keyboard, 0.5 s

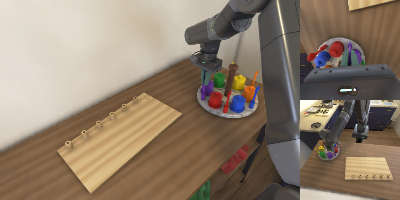R 213 507 717, 0 100 0, -64 1 77, 7. Base. Camera 631, -4 64 77, 100 7 0

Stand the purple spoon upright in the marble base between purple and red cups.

> f12 x7
